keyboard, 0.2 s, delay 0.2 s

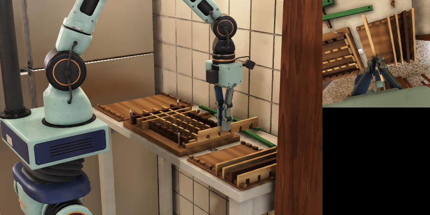R 168 483 1407, 1 100 0, 54 -1 -84, 7. Base. Camera 590, -1 29 96, 100 3 0

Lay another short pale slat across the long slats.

> a25 w40 x7
